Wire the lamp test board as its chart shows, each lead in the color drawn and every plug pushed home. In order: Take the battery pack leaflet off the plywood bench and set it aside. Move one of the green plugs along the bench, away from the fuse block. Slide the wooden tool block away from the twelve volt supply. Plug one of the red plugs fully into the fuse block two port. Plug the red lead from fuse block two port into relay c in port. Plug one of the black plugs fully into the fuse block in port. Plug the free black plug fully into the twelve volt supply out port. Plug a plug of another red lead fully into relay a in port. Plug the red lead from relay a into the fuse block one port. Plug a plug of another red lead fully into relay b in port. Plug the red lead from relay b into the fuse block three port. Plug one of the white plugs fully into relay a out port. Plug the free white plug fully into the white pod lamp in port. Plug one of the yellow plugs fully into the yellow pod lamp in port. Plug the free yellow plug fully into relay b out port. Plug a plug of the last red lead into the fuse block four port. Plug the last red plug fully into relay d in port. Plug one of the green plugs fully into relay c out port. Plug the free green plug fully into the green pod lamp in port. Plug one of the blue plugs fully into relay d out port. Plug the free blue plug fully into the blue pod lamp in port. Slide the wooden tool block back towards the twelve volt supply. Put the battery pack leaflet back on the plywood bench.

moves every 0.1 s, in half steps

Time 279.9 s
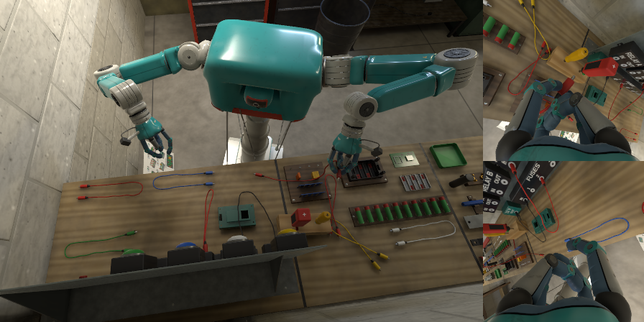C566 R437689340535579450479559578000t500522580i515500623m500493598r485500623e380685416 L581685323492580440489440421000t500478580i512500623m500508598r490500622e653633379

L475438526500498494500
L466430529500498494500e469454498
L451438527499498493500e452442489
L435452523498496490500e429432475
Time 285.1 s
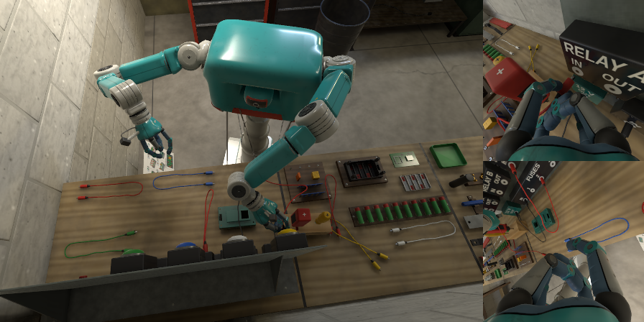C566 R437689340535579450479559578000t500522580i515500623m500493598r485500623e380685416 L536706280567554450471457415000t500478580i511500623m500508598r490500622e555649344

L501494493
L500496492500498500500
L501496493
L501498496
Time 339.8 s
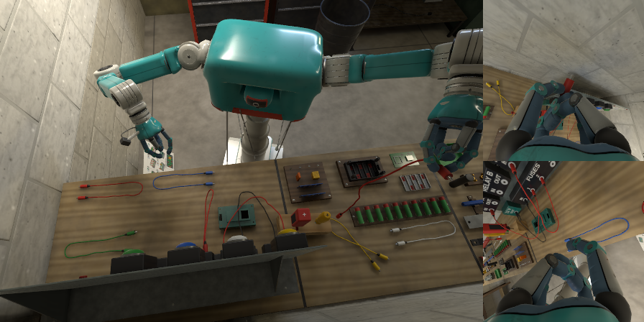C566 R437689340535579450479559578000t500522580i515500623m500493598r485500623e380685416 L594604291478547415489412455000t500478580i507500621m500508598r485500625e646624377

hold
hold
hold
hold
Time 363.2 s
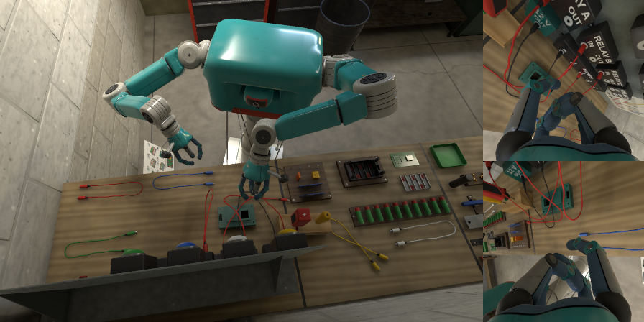C566 R464701339547579461453560564000t500522580i515500623m500492598r485500623e389693399 L512689305486578439516441421000t500478580i515500623m500508598r485500623e587622348

R583530498497472503500 L580466561503510491500e580460533
R583528498497472503500 L591470550501510493500
R583528498496470501500 L595474546500510492500
R585528499496470501500 L601478543500510492500
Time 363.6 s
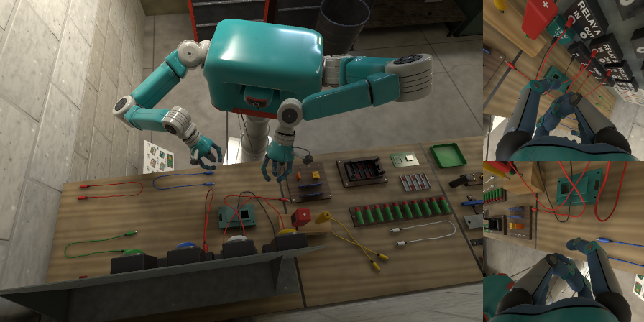C566 R482707339553579470439560551000t500522580i515500623m500493598r485500623e399698387 L531683316486579440507440420000t500478580i515500623m500508598r485500623e606616355

R583528498496472501500 L604482537500508492500
R583528498494472503500 L605486530500508492500e604508548
R582530499494472503500 L605490524500510492500e607518554
R583530498496472501500 L606494520500510492500e610534557
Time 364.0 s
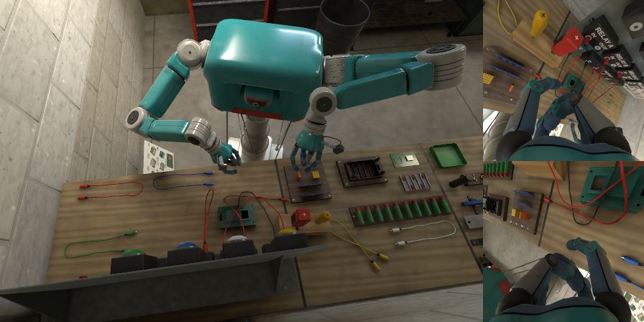C566 R498713338556580478429560537000t500522580i515500623m500493598r485500623e411702378 L550680322486579441499440420000t500478580i515500623m500508598r485500623e629618365

R585530496496472501500 L609500517500510492500e608548561
R582530493496474501500 L609502514500508492500e604560568
R581532492496478501500 L606502511497508492500e596570574
R578536489497482500500 L596502510499508493500e580572573
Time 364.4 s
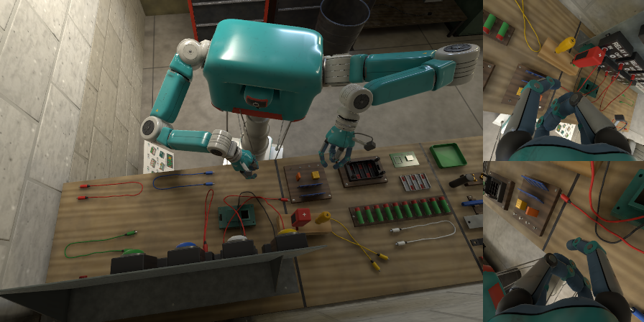C566 R518722337559580488422560519000t500522580i515500623m500492598r485500623e425705370 L576681326486580441488440421000t500478580i515500623m500508598r485500623e652631380

R576538485497486500500 L585502510499506493500
R573540479497490500500 L562500508500506494500
R573542476497494500500 L541500504
R568544474500496500500 L521498501
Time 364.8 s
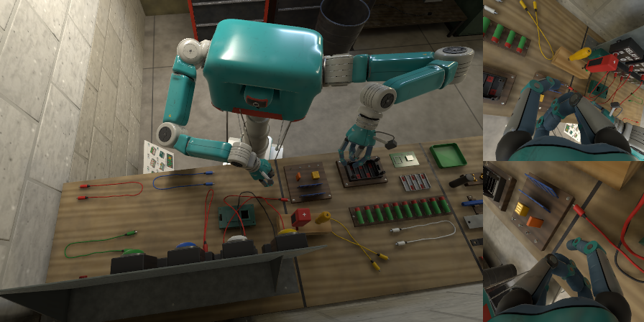C566 R533730333560580492421560511000t500522580i515500623m500493598r485500623e440707367 L589682327486580442483440422000t500478580i515500623m500508598r485500623e662642391

R558544470500496500500 L507498501499500499500
R538540464 L499496501
R521536464
R508524472
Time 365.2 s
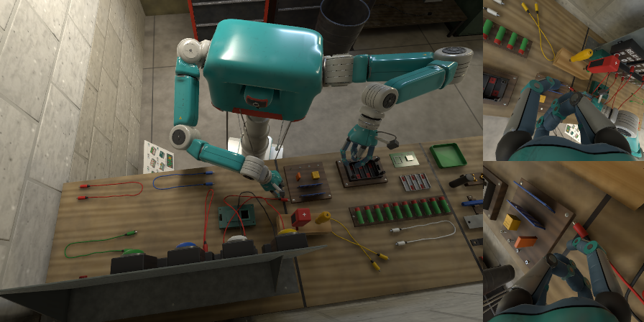C566 R544739326560580493421560510000t500522580i515500623m500493598r485500623e450708366 L591682327487580441482440422000t500478580i515500623m500508598r485500623e662643392

R504514482
R501506490
R500500497
hold
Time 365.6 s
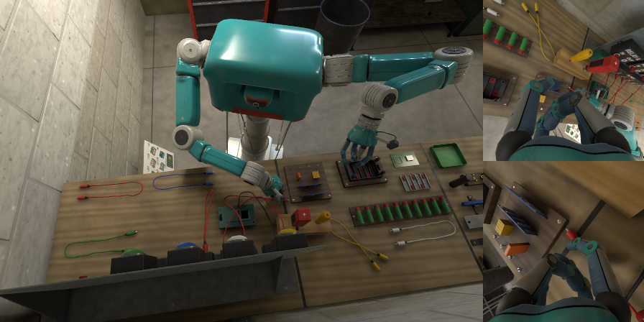C566 R544743322560580493421560510000t500522580i515500623m500493598r485500623e452708365 L591682327487580441483440422000t500478580i515500623m500508598r485500623e662643392

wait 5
R500498500
hold
R499498501
hold
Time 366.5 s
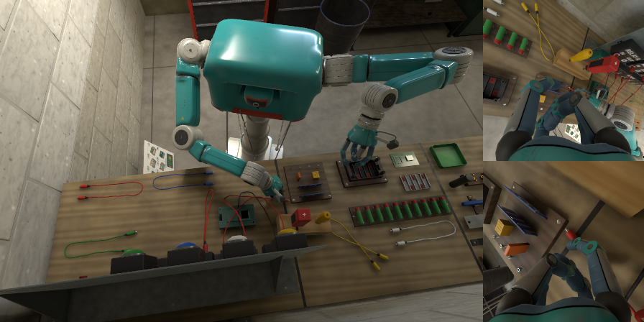C566 R544743322560580493421560510000t500522580i515500623m500493598r485500623e452708366 L591682327487580441483440422000t500478580i515500623m500508598r485500623e662643392

hold
hold
R501500487499506501500
R503506477499512501500
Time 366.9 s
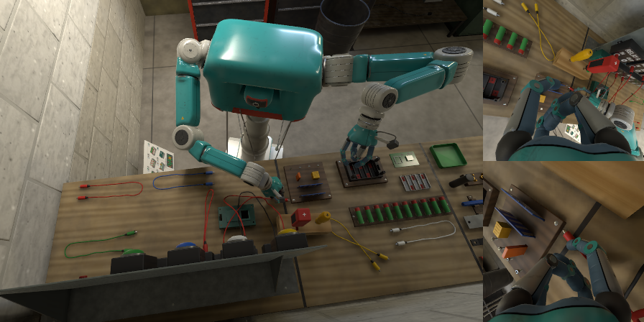C566 R544743320559580491421560512000t500522580i515500623m500493598r485500623e452708365 L591682327487580441483440422000t500478580i515500623m500508598r485500623e662643392

R503508480500510500500
R501510487500508500500
R500506494
R501502499
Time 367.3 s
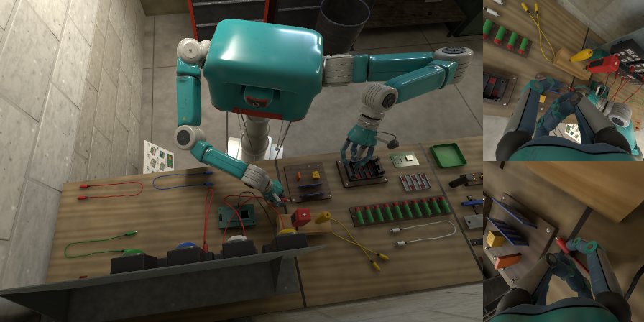C566 R544745317559580488422560516000t500522580i515500623m500492598r485500623e454708365 L591682327487580441483440422000t500478580i515500623m500508598r485500623e662643392

hold
hold
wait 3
R499500501
R500504500499502499500
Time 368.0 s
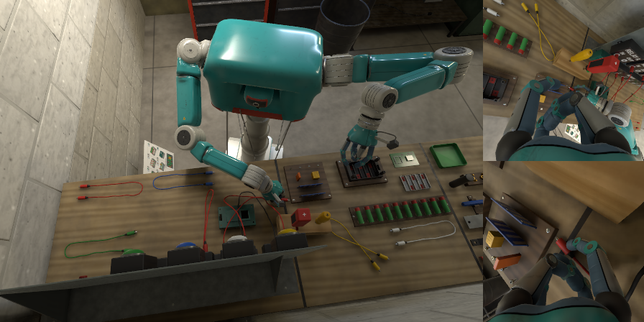C566 R544746317559580488422560516000t500522580i515500623m500493598r485500623e454708366 L591682327487580441483440422000t500478580i515500623m500508598r485500623e662643392

R500508500
R499508501
R500508500
R500508500
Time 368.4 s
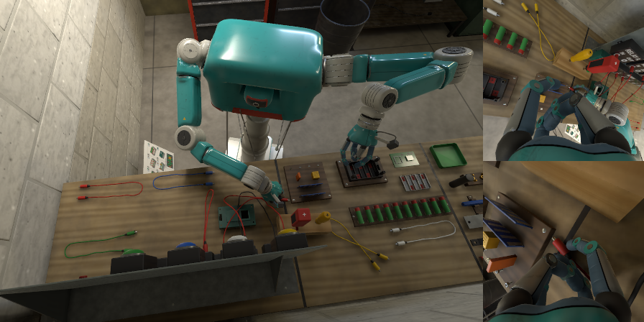C566 R544748317559580487422560516000t500522580i515500623m500493598r485500623e454709366 L591682327487580441483440422000t500478580i515500623m500508598r485500623e662643392

R501508501
R500506503
R499498501i499500500
Rr500500501
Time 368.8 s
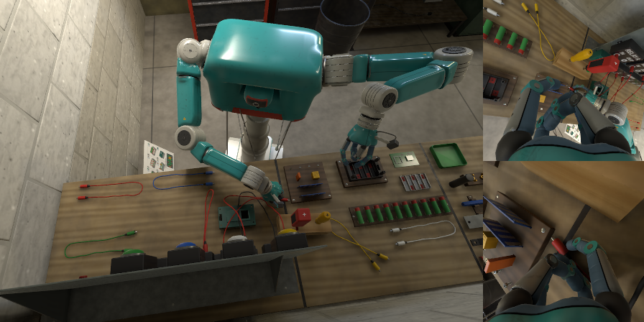C566 R544749317559580487422561516000t500522580i515500623m500493598r485500623e454710366 L591682327487580441483440422000t500478580i515500623m500508598r485500623e662643392

hold
R501498501i499500500
R501498501r499500501
Rr498500501
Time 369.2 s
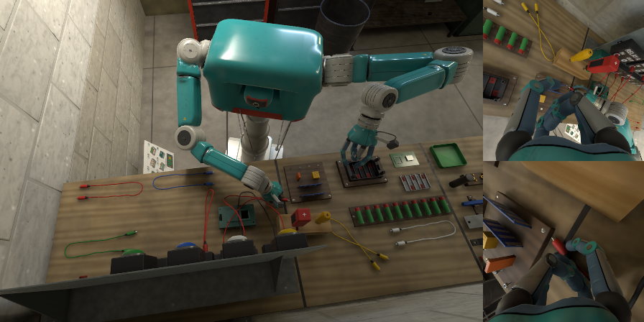C566 R544748317559580487422560516000t500522580i514500623m500492598r486500623e454710366 L591682327487580441483440422000t500478580i515500623m500508598r485500623e662643392

Ri486500496r499500500
Ri485500493r516500493
Ri485500493
Ri482500488
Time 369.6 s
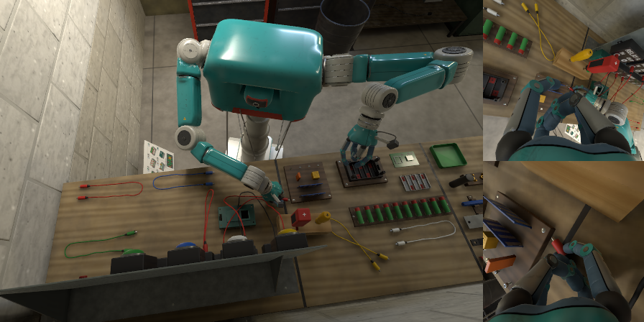C566 R544748317559580487422560516000t500522580i509500622m500493598r487500623e454710366 L591682327487580441483440422000t500478580i515500623m500508598r485500623e662643392

hold
hold
hold
Ri483500489r516500492
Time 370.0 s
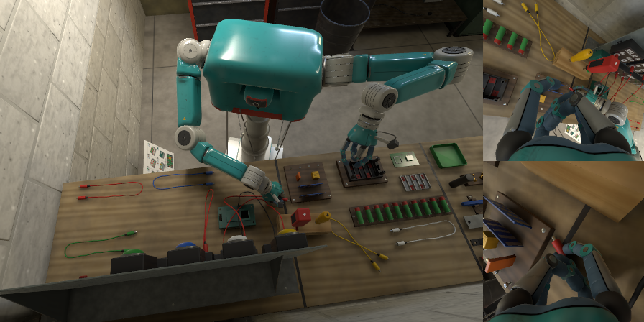C566 R544748317559580487422560516000t500522580i508500621m500493598r487500624e454709366 L591682327487580441483440422000t500478580i515500623m500508598r485500623e662643392

Ri484500489
hold
hold
hold
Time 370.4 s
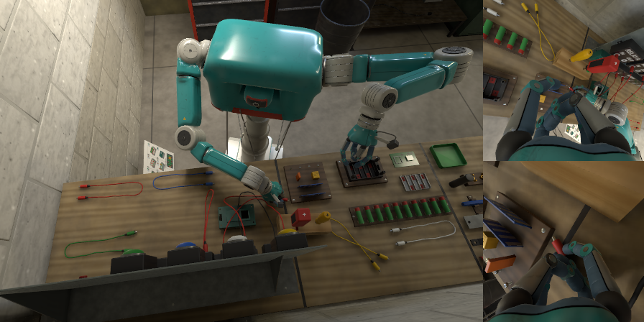C566 R544748317559580487422560516000t500522580i507500621m500493598r486500624e454709366 L591682327487580441483440422000t500478580i515500623m500508598r485500623e662643392

hold
R496490521500504500500
R492478543500508500500
R482460558500516500500
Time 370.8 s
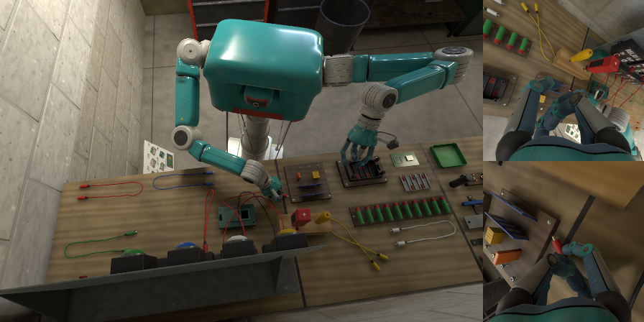C566 R543745323558580485423560519000t500522580i507500620m500493598r486500624e451710367 L591682327487580441483440422000t500478580i515500623m500508598r485500623e662643392

R474448561501522499500
R465436556501528499500
R458430546503534500500
R447424537504536499500
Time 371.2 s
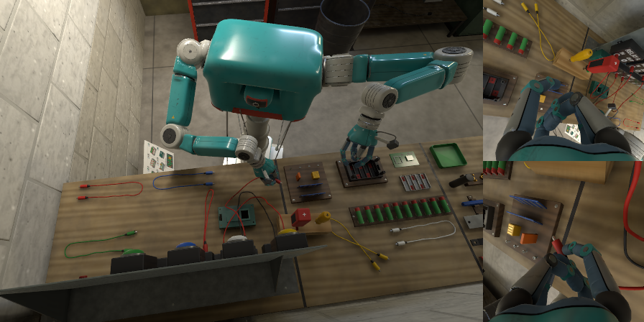C566 R535732333554580473429560537000t500522580i507500620m500492598r486500625e440710368 L591682327487580441483440422000t500478580i515500623m500508598r485500623e662643392

R440424530503538497500
R429424518501536499500
R421428504503534500500e456480505
R412434493503532500500
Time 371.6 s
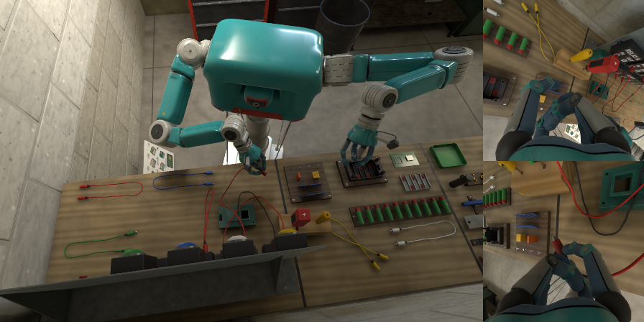C566 R518717336546580461442561555000t500522580i507500620m500493598r486500625e431706369 L591682327487580441483440422000t500478580i515500623m500508598r485500623e662643392

R409440484501530499500
R411442480501528499500
R412442478501528499500
R409446476501528499500
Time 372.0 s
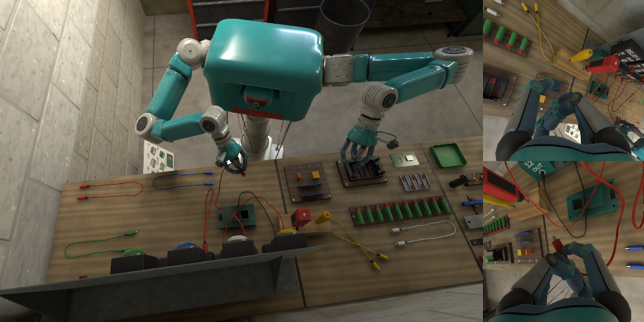C566 R501706332539579454454561565000t500522580i507500620m500493598r486500625e420700371 L591682327487580441483440422000t500478580i515500623m500508598r485500623e662643392

R405454471500528500500
R406470464500526500500
R408486454501524499500
R412504447501522499500
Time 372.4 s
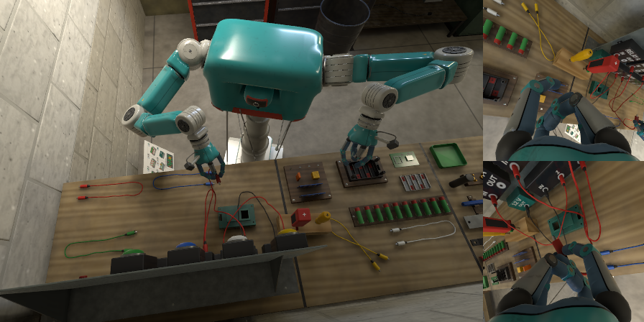C566 R478700322530579447470560574000t500522580i507500620m500493598r486500625e409696377 L591682327487580441483440422000t500478580i515500623m500508598r485500623e662643392

R416518443500518500500
R420528442500516500500
R426532441500516500500
R427532440500514500500
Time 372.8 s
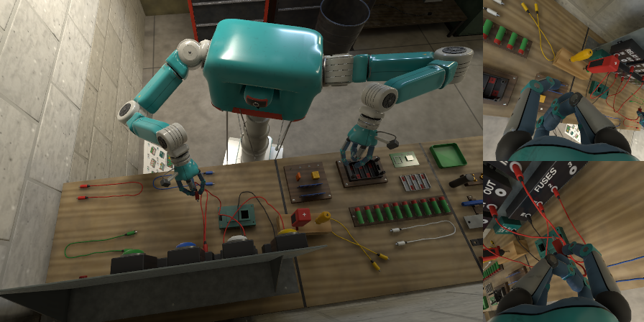C566 R461706309523580444479560577000t500522580i507500620m500493598r486500625e403697383 L591682327487580441483440422000t500478580i515500623m500508598r485500623e662643392

R431534439500514500500
R441544437500514500500e506520503
R457554435500512500500
R475560434499510499500
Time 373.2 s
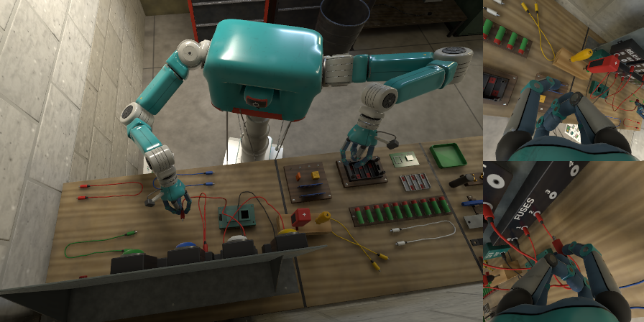C566 R449717295518580443487560579000t500522580i507500620m500492598r486500625e404701383 L591682327487580441483440422000t500478580i515500623m500508598r485500623e662643392

R491562435497508500500
R501564436499506501500
R505560438500504500500
R505550438500504500500
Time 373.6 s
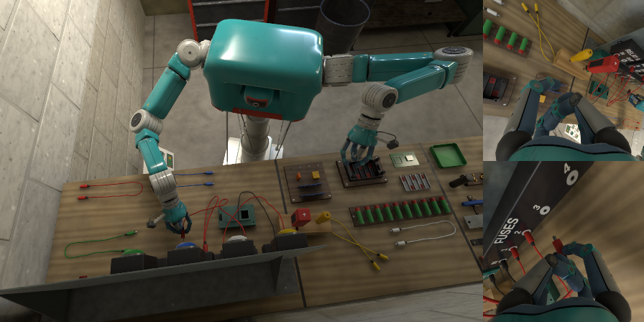C566 R449731281516580442490560580000t500522580i506500620m500493598r485500625e412704378 L591682327487580441483440422000t500478580i515500623m500508598r485500623e662643392

R505534441
R505514452
R505502466
R503498483
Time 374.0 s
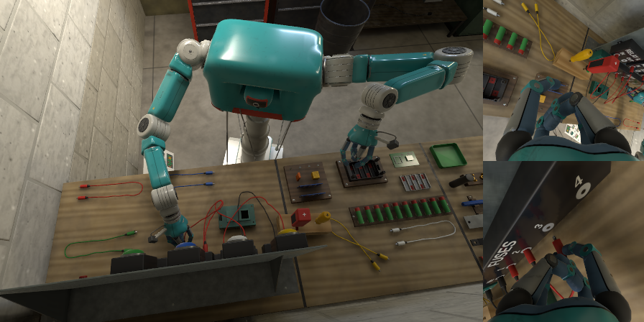C566 R450735271516580442491560579000t500522580i506500620m500493598r485500625e421702371 L591682327487580441483440422000t500478580i515500623m500508598r485500623e662643392

R503496494
R500496500
hold
hold
hold
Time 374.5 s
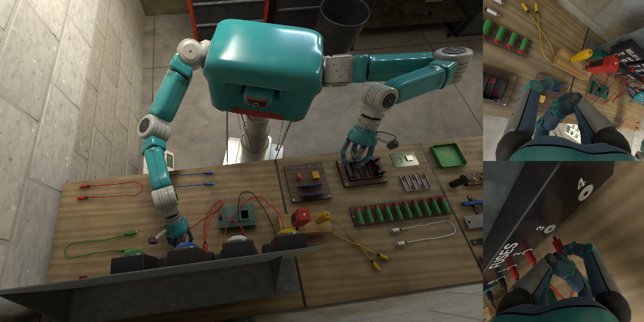C566 R450735271516580442491560579000t500522580i506500620m500493598r485500625e421701371 L591682327487580441483440422000t500478580i515500623m500508598r485500623e662643392

hold
R500496497500498500500
R499498493500494500500
R499496493500492500500
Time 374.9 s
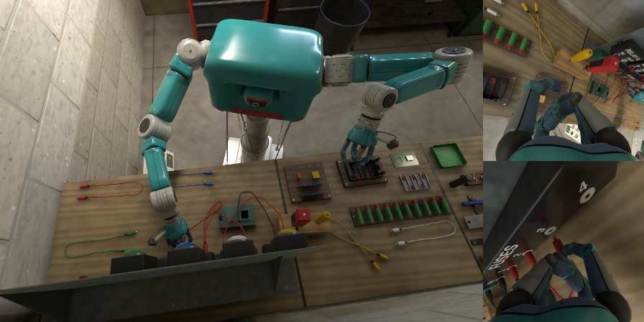C566 R450735270517580442489560579000t500522580i506500620m500493598r485500625e422701370 L591682327487580441483440422000t500478580i515500623m500508598r485500623e662643392

R497496494500490500500
R499498493500490500500
R499498493500492500500
R501496493
